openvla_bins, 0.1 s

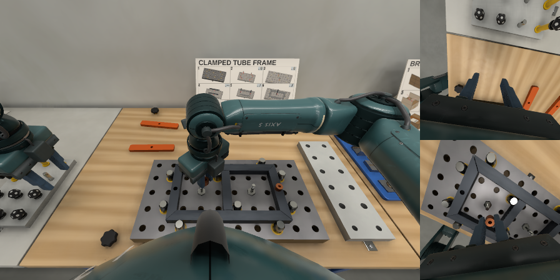R -13 104 431, -1 69 72, 72 -50 49, 19. L -392 90 415, 0 70 71, 5 -71 70, 48. Base. Head 0 45. Camera 1351, 0 -71 -71

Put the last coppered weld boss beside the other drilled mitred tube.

112 129 131 127 129 128 0 128 128 128 128 128 128 111 128 128 128 128 128
